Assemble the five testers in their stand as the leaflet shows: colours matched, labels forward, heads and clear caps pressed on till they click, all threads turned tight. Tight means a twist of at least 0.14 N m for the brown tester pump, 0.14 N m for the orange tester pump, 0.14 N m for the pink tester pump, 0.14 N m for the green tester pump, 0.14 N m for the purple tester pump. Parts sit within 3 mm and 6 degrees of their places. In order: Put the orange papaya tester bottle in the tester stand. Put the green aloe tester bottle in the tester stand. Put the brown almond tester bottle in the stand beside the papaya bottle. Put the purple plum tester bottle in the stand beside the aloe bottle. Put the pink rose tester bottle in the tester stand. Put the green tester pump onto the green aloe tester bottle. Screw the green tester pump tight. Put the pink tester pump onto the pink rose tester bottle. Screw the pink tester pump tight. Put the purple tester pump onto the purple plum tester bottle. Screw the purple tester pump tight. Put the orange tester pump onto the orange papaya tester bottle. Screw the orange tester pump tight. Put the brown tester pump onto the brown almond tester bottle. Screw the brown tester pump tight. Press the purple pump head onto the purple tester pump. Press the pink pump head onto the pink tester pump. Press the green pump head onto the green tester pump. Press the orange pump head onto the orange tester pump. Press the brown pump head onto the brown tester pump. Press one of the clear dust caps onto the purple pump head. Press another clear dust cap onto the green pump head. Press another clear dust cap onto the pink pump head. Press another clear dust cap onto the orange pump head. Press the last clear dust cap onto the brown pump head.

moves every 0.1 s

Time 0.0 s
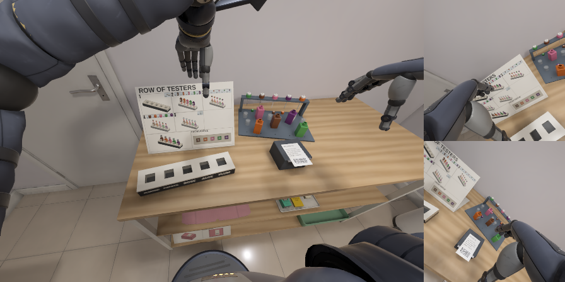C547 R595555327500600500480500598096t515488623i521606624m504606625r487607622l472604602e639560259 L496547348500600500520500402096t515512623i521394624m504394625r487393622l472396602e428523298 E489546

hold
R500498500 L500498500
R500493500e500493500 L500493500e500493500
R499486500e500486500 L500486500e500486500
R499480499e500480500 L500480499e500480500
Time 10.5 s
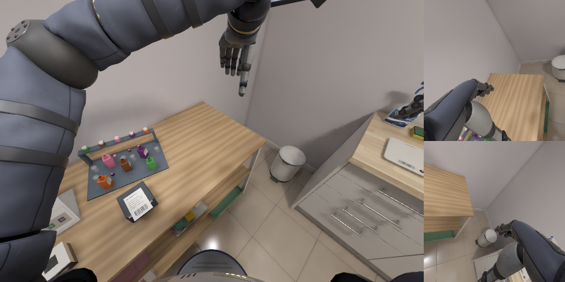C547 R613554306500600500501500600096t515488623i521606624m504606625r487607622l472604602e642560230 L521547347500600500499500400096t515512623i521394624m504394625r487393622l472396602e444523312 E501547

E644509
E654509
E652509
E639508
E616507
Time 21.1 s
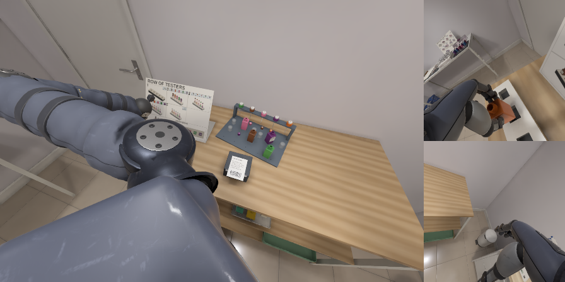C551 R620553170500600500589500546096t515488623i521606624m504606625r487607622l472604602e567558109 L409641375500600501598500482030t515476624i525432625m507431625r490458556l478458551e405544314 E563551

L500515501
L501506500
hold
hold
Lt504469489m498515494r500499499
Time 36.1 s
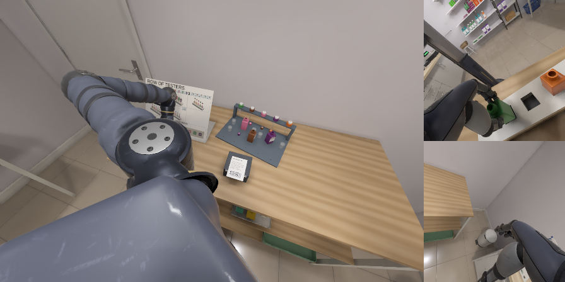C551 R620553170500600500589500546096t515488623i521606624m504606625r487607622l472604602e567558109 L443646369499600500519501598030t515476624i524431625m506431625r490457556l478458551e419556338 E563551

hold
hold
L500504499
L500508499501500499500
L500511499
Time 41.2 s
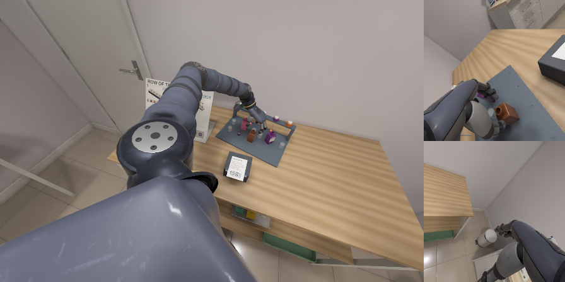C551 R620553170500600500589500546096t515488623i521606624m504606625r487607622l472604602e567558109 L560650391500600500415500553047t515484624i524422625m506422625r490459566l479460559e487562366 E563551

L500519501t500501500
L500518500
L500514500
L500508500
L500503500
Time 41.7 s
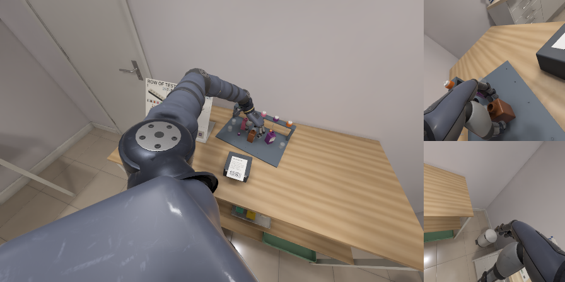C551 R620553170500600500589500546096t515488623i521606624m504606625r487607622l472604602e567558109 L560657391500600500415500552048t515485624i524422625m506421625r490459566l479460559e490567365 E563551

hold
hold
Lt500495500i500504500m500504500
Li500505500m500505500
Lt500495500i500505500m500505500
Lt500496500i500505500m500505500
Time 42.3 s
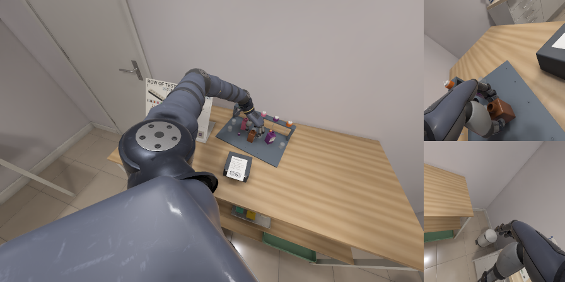C551 R620553170500600500589500546096t515488623i521606624m504606625r487607622l472604602e567558109 L560657391500600500415500552039t515480624i524427625m506426625r490459566l479460559e490567365 E563551

Lt500496500i500505500m500505500
Lt500496500i500505500m500505500
Lt500501500i500503500m500505500
Lt500494499i499503499m500503499r500500499
Lt502481495i499508498m500507497r500500497l500500498
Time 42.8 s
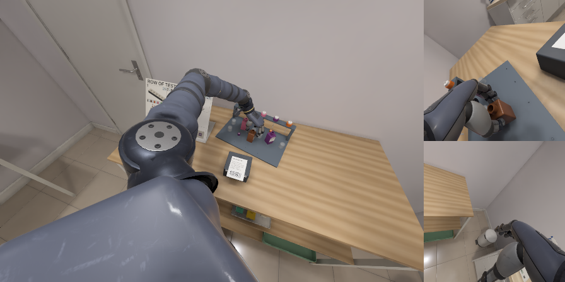C551 R620553170500600500589500546096t515488623i521606624m504606625r487607622l472604602e567558109 L560657391500600500415500552033t515479625i524431625m506431625r490459566l479460559e490567365 E563551

Lt503469490i498513496m500511495
L500498500t503468490i498514496m499513495r500500497l500500497
L500488500t503469490i498516496m499515495r500500497
L496477499500501500500l501499498
L483470498500504500500i498516495r500500497l501499498
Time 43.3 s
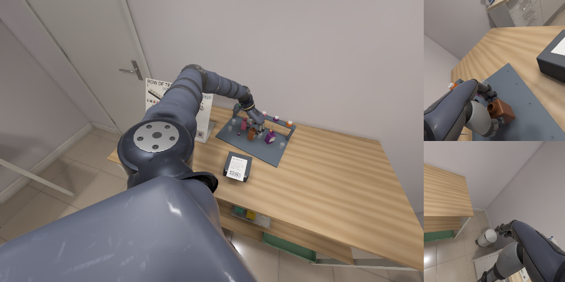C551 R620554170500600500589500546096t515488623i521606624m504606625r487607622l472604602e566558109 L559651391500600500415500553030t515476624i524432626m506431625r490459562l479460556e487564366 E563551

L468470498500506500500r500500497l501499498
L455478497500509500500
L448488497499511500500t503469489m500514494r500499497l500500498
L446493497499511501500
L446493497499511501500l499500498
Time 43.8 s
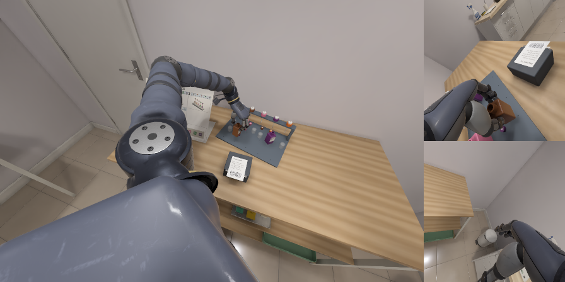C551 R620553170500600500589500546096t515488623i521606624m504606625r487607622l472604602e567558109 L534642389500600500426500567030t515476624i523432625m506431625r491459558l479459553e467558365 E563551

L446493496499511500500r499499498
L446493496500511500500
L446493496500511501500r499499499l500499499
L446493496499511501500
L446493497499511501500
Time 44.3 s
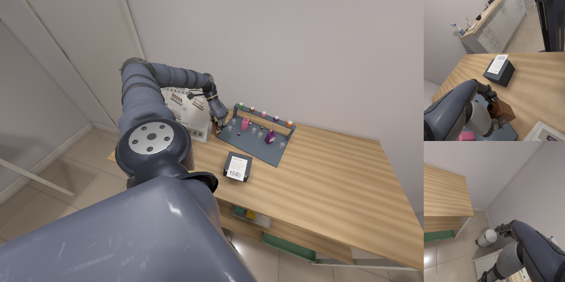C551 R620553170500600500589500546096t515488623i521606624m504606625r487607622l472604602e567558109 L506638387500600500441500580030t515476624i523432625m506431625r490458556l478458551e447557359 E563551

L446493497499512500500e471503484
Re501502501 L446493497499512500500e471505483
L446493496500511501500e473506482
L446493496500511501500
L446494496499511501500
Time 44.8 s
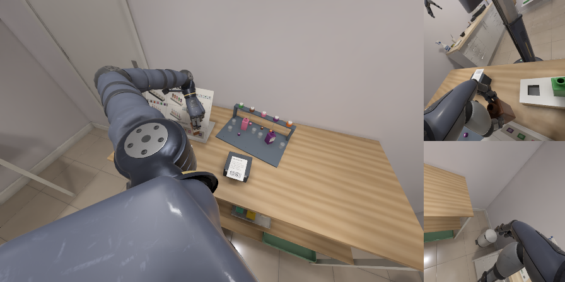C551 R620553170500600500589500546096t515488623i521606624m504606625r487607622l472604602e567558109 L477634385501600500459501591030t515476624i523432625m506431625r490458556l478458551e431559350 E563551

L446493497499511501500
L447493497500511501500
L446493497500511501500e482501483
L445493497500511501500e484497484
L446493497500511500500e488488489
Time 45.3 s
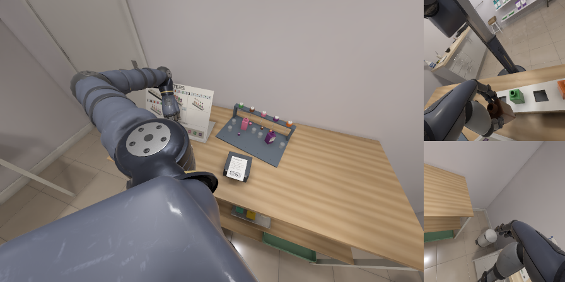C551 R620553170500600500589500546096t515488623i521606624m504606625r487607622l472604602e567558109 L451631383500600500476500597030t515476624i523432625m506431625r490458556l478458551e421558341 E563551

Re499499499 L446493496499511501500e492479492
L447493496499511501500e495479494
L447493497500511501500e496480494
L446493497500511501500e498480495
L446493497500511500500e498485495
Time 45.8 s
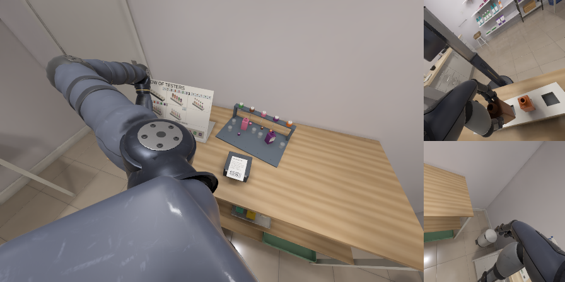C551 R620553170500600500589500546096t515488623i521606624m504606625r487607622l472604602e567558109 L419627381500600499498501600030t515476624i523432625m506431625r490458556l478458551e418547337 E563551

L446494496500511500500
L447496496500511501500
L449506497500511501500
L454518497500510501500
L470534498500507501500e504521507
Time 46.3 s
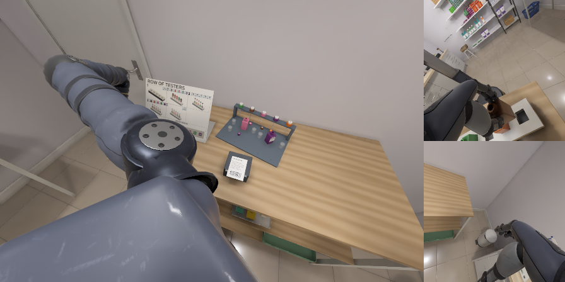C551 R620553170500600500589500546096t515488623i521606624m504606625r487607622l472604602e567558109 L394629379499600499515501599030t515476624i523432625m506431625r490458556l478458551e418547337 E563551

L486545500t502469489e507529511
Re500500501 L496542501e508529510
L500530501e507521506
L501515500
L501504500
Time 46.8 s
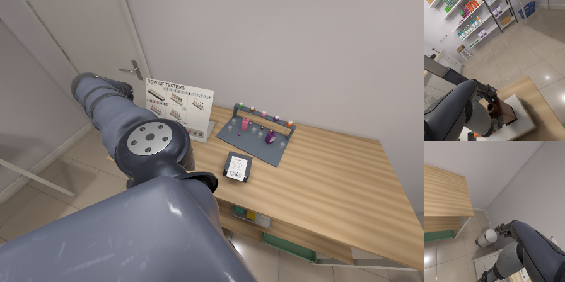C551 R620553170500600500589500546096t515488623i521606624m504606625r487607622l472604602e567558108 L391646379499600499518501598030t514476624i523432625m507431625r490458556l478458551e421559340 E563551

hold
hold
L500503501
L500507502501499499500
L500510502
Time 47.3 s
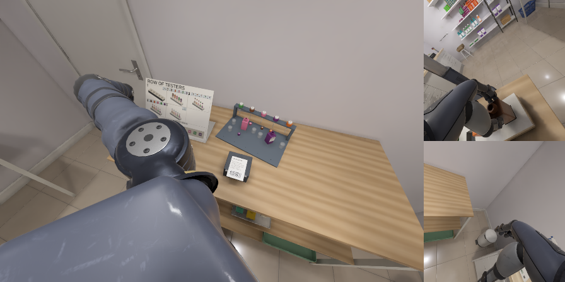C551 R620553170500600500589500546096t515488623i521606624m504606625r487607622l472604602e567558109 L391648379499600500517500599030t514476624i523432625m507431625r490458556l478458551e422560341 E563551

L500512500e501514500
L500512500e499519496
L500512500e498523494
L500508500e499515497
Le499506498
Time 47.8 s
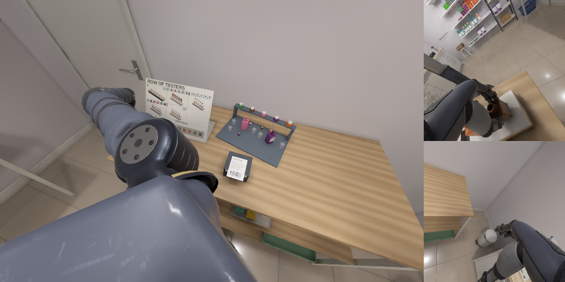C551 R620553170500600500589500546096t515488623i521606624m504606625r487607622l472604602e567558109 L391653379500600500517500599030t514476624i523432625m507431625r490458556l478458551e422569340 E563551

Li499515496
hold
L500501500t502476493i499511497m499511496
Lt501492498i499504499m500504499
L500500500t500501500i499499500m500499500
L500499500t500502500i499498500m500498500e498503499
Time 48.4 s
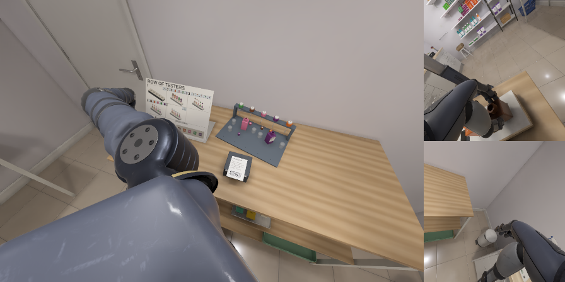C551 R620553170500600500589500546096t515488623i521606624m504606625r487607622l472604602e567558109 L391653379499600500517500599033t514478624i524430625m507430625r490458556l478458551e421569339 E563551

L500497500t500503500i500497500m500497500e497502497
L500487500t500503500i500496500m500496500e494492496
L502476500t500505500i500495500m500495500r500500503l501502502e491482494
L513471500499499499500t501503500m500497500r500501504l500501503e492476494
L527473500499498498500t501501500i500498500r500502507l501502506e492478493
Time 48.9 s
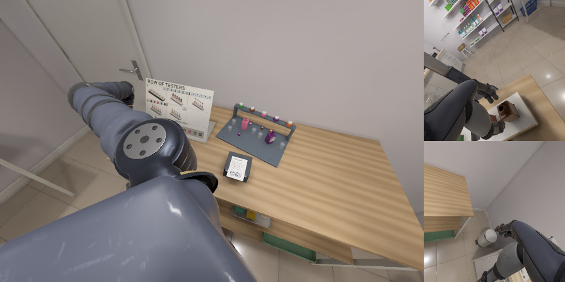C551 R620553170500600500589500546096t515488623i521606624m504606625r487607622l472604602e567558109 L395643380500600499516501599044t515483624i523424625m507424625r490458559l478460553e418564337 E563551

L542484501499497496500r500500504e494488493
L551494501500496495500r500500504l500500503e497493498
L556499502500495495500r500500502l500500502e502491503
L556500501499495495500r500500502e506490508
L557500501499495495500r500500502e507495509
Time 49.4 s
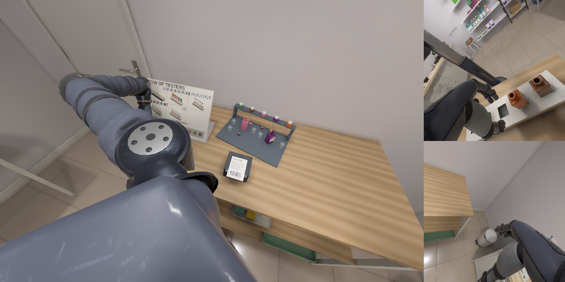C551 R620553170500600500589500546096t515488623i521606624m504606625r487607622l472604602e567558109 L422641380508600499509500600043t515482624i523424625m507424625r490459564l478461558e418557336 E563551

L557500501499495495500r500500501l501500501e506502506
L557500502500495495500r500501501
L556499501500495494500
L556499501500495494500
L556500501500495495500e511505511
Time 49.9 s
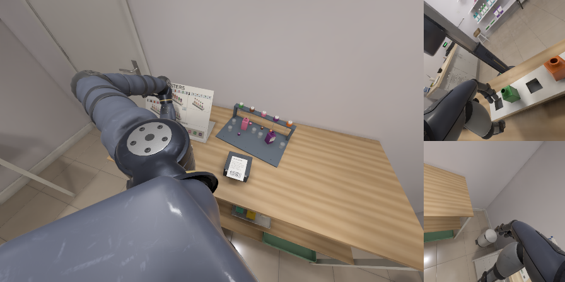C551 R620553170500600500589500546096t515488623i521606624m504606625r487607622l472604602e567558109 L453640381517599500500500600043t515482624i523424625m507424625r490460566l479461559e422558341 E563551

L557500502500495495500e513505512
L556499501500495494500e514503513
L556499501500495494500e516501514
L556500501500495495500e519501516
L556499501500496495500
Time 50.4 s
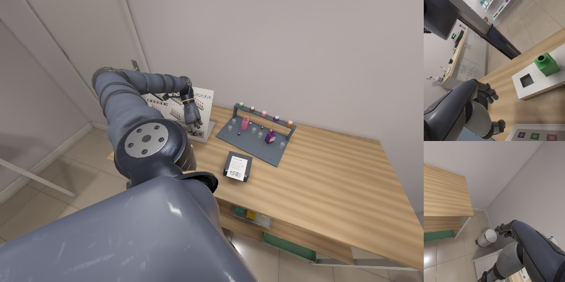C551 R620553170500600500589500546096t515488623i521606624m504606625r487607622l472604602e567558109 L483639382525597502490500600043t515482624i523424625m507424625r490460566l479461559e430559349 E563551

L556499501501496495500
L556499501501495495500
L555500501501495495500
L555500501501495495500
L556499501501495495500
